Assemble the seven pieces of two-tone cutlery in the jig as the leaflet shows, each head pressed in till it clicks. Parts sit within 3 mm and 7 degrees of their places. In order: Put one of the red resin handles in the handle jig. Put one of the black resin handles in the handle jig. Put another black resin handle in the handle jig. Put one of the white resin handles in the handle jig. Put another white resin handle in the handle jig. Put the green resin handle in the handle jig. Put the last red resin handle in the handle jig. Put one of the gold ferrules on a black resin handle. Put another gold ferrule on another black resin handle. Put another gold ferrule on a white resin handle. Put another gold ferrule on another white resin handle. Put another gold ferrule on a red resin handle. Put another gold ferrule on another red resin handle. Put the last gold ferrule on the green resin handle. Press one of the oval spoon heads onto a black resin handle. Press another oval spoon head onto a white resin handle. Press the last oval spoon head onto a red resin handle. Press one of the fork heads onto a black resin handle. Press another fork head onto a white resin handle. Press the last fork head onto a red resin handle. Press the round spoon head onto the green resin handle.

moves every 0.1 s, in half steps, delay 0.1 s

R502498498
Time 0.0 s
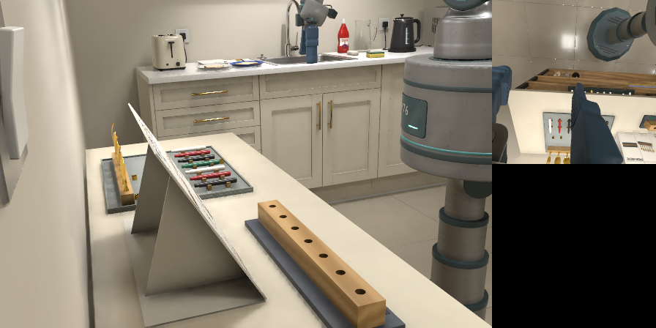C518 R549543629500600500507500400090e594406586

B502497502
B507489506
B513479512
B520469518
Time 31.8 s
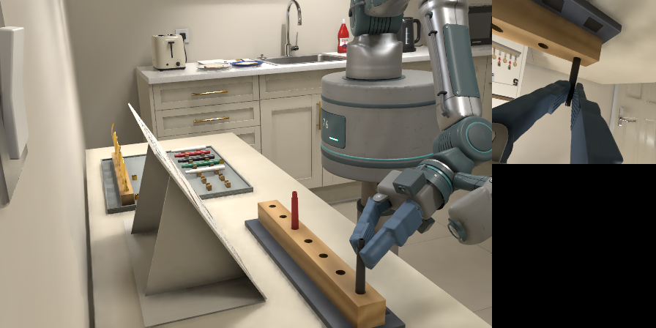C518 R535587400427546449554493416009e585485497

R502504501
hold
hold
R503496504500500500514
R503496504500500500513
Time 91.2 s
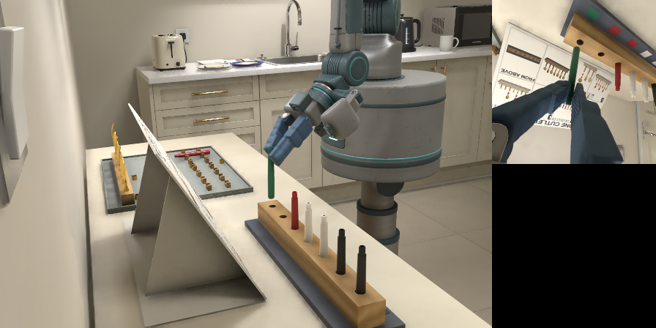C518 R509575483436562455555496416008e557441526

hold
hold
hold
R501498503
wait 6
R501504503492500498500
R501512503486500496500
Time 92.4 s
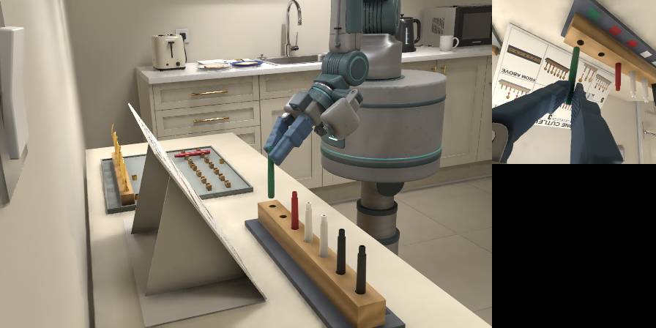C518 R509574483436562456555496416008e557441526

R503516504489500499500
R503520504496500500500
R504524502498500499500
R501528503
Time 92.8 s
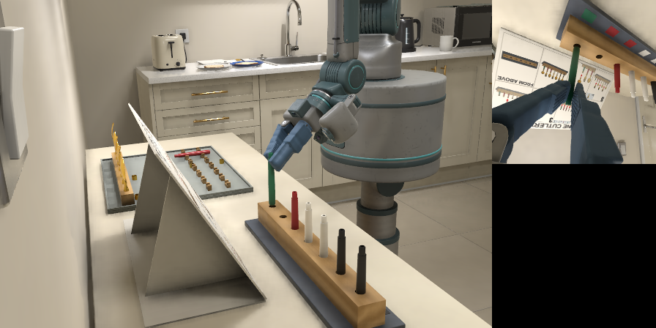C518 R509578483437560451554490417008e554445523

R501532503
R501534503
R501528503
R501516503
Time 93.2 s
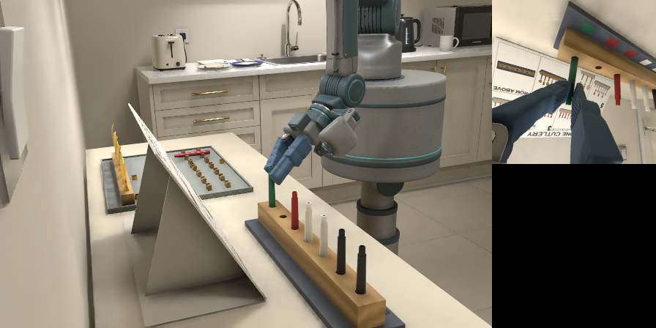C518 R509586483437560451554489417008e552452519

R501506503
hold
hold
R502498501500500500514
hold
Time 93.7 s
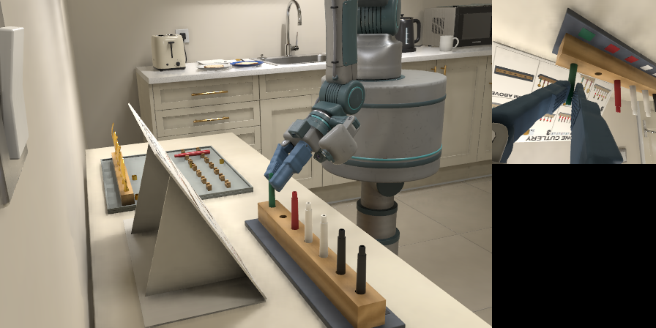C518 R509589483437560451554489417008e551455517

hold
hold
R503494504
R510486507
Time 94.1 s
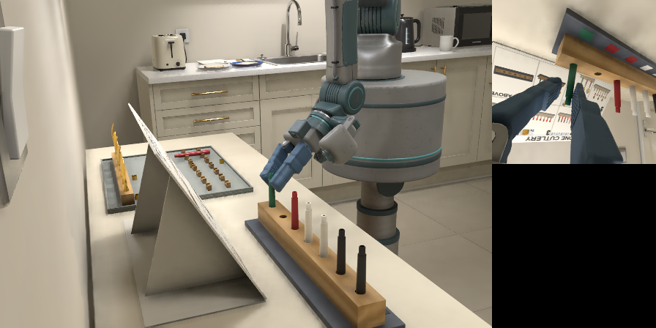C518 R509589483437560451554489417023e551455517

R518476513
R521466521
R517460530
R498472541502504496500
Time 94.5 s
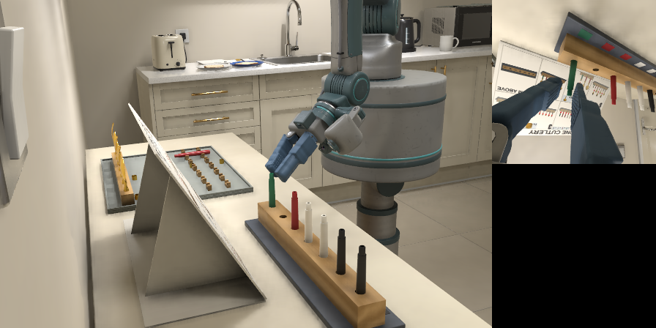C518 R513582487437560451554489417023e554448520

R480490552507508490500
R464502569512512483500
R456506583516514479500
R456508588517514475500
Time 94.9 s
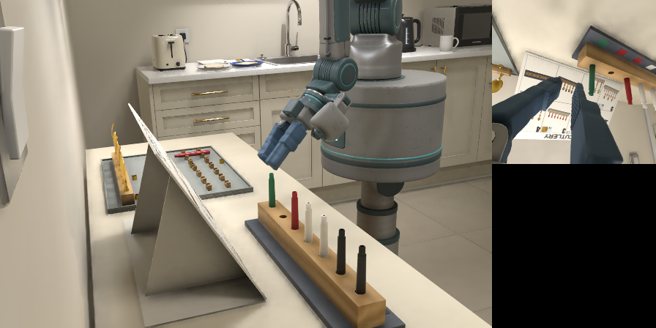C518 R507582499440569460548490413023e549444527

R458508586517514470500
R461508581516514470500
R462508580516512470500
R464510579515510469500
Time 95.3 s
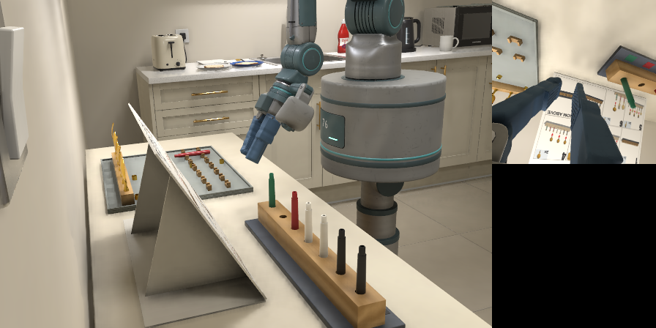C518 R497584517453585474537492407023e539436543

R464508576515508469500
R466508575515506467500
R465508573513506466500
R465508573512504466500
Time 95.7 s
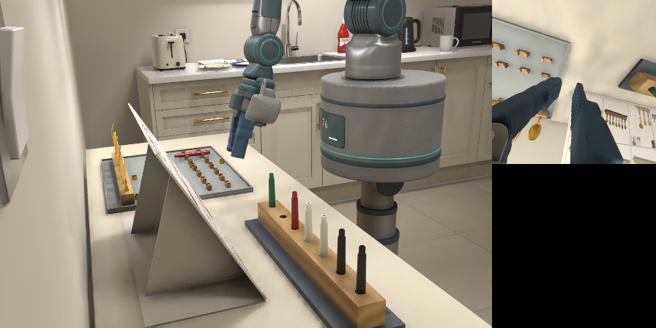C518 R489587534474596486530494405023e530434556

R468508574514500467500
R470508577514498467500
R467508576514498467500
R468506572514498467500
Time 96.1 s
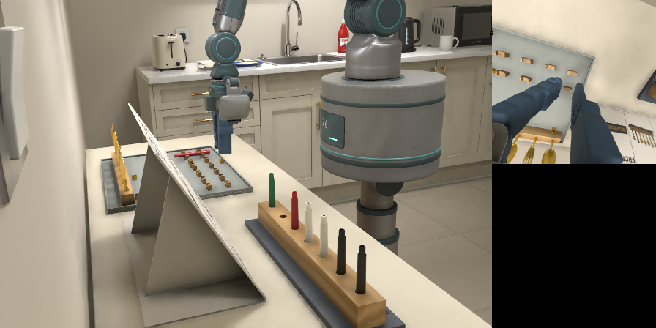C518 R481588550499600495529496404023e521437567

R466506571514496467500
R466504571512494468500
R466504573512494468500
R463504578513496466500
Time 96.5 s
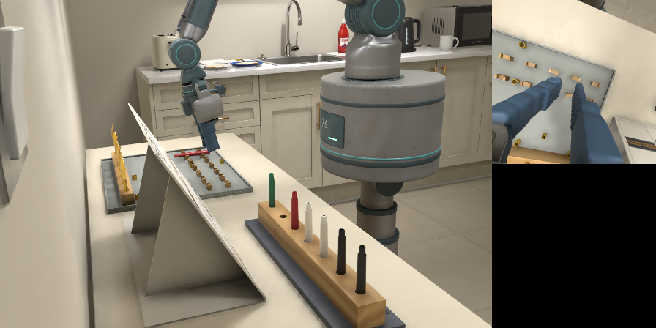C518 R473590566524597505531497405023e510446575

R461506582514496467500
R457508587513496469500
R454508592513498471500
R450508595513502475500
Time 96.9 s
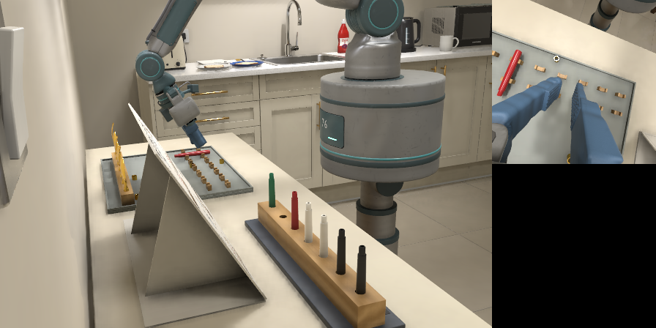C518 R464591584547587514533497406023e498462583

R451510593512504479500
R456512582508504488500
R462514569506504496500
R470512553
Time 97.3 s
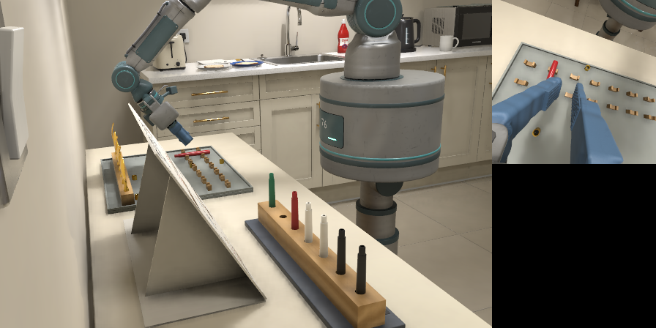C518 R453594604559579517529499404023e490481593

R477514539
R487514523
R494514513
hold
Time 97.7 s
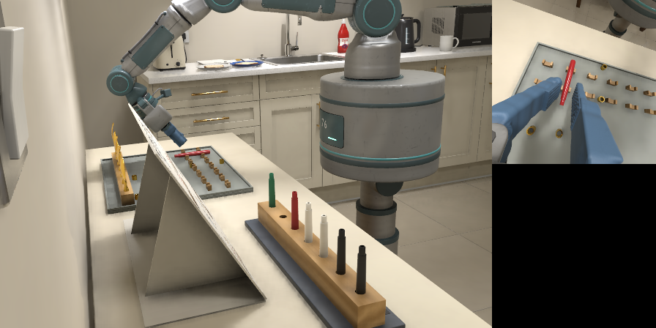C518 R448597612559579518529500404023e488490598

hold
hold
R502498499
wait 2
R503496497
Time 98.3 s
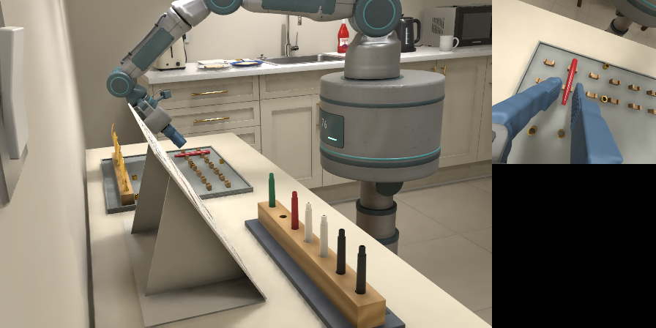C518 R448598612559579518529500404023e488492598

hold
R503498497
hold
hold
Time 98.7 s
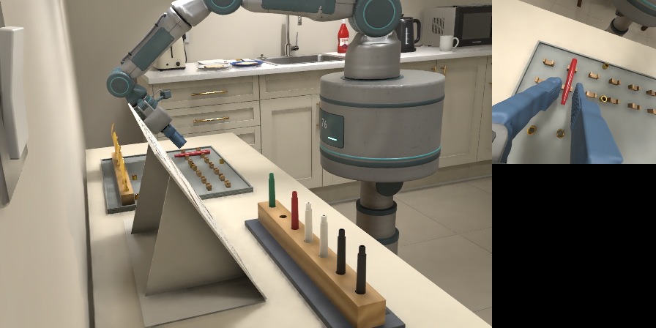C518 R448598612559579518529500404023e488491598

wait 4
R502508499
R504520501
R503532503
R501536504
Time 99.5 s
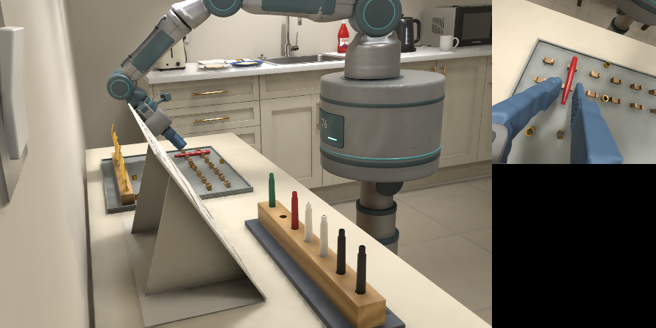C518 R448601612559579518529500404023e487494598

R501530502499500502500
R504518501
R502506501
hold
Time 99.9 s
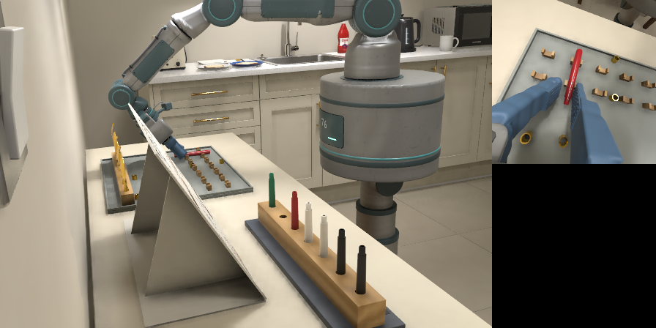C518 R448607613559579518529500404023e487499599

hold
hold
R504496499500500500478
hold
hold
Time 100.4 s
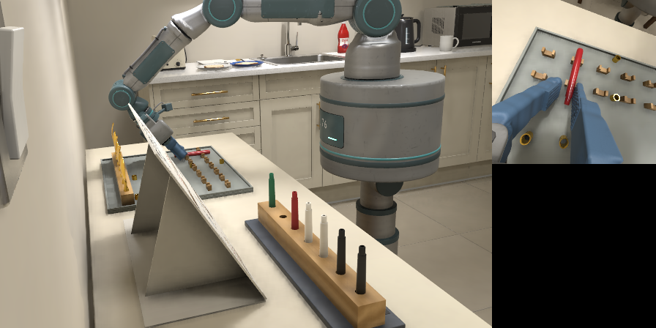C518 R448608613559579518529500404015e487500599

hold
hold
hold
R502492499
R502480499
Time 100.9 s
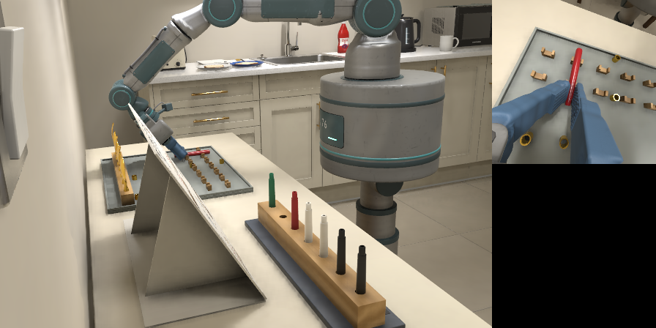C518 R448608613559579517529500404009e487499599

R502470499
R502464499500500500500
R502472499
R502484499
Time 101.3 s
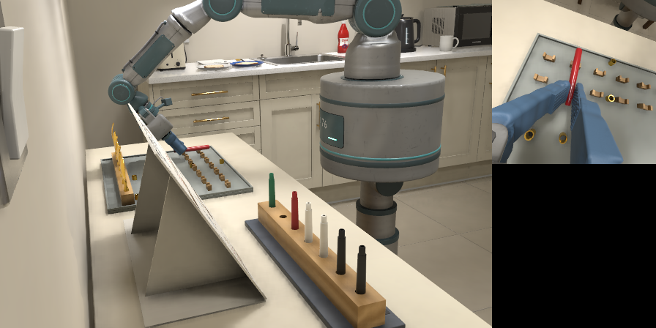C518 R448603613558579518529500404009e487495599

hold
hold
R502480499
R502456499499500502500
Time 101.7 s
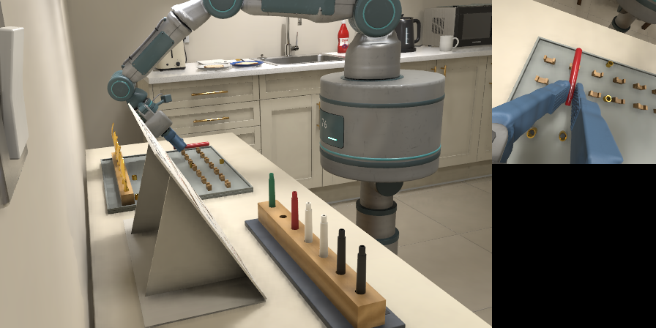C518 R448601613559579517529500404009e487494599

R502428499498502508500
R501408498496506513500
R499394498492508520500
R499392498490510526500
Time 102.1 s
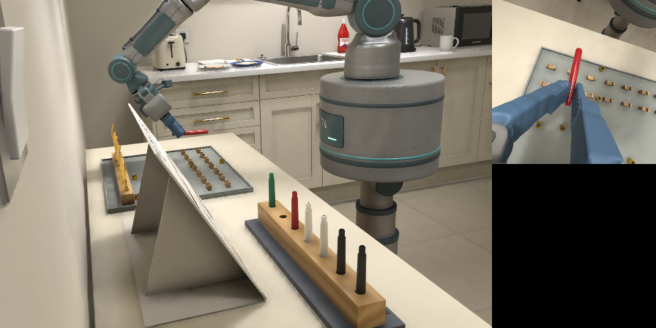C518 R448588612554583515527500404009e491479600

R500400494490510528500
R501412490491510527500
R507426477493508523500
R517438461493504521500
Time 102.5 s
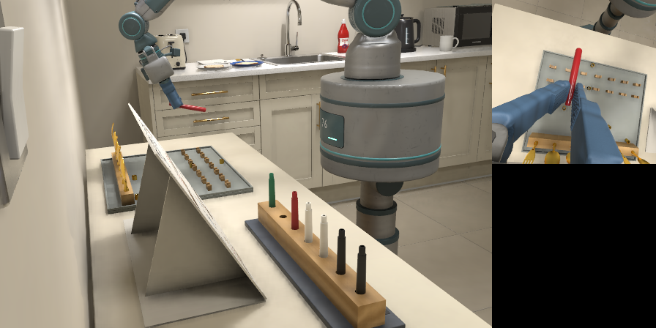C518 R447567611537593506521498402009e503453602

R526450442492502521500
R535462428492500521500
R542476413489500522500
R547486403487500522500
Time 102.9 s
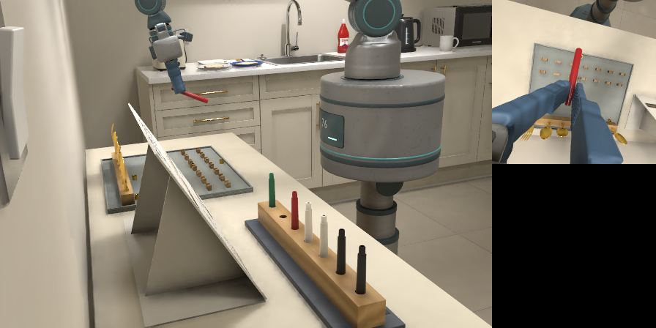C518 R452556600521598500519496402009e516436598

R550492400487500524500
R550496400489502524500
R550498400489502524500
R547498399488500526500
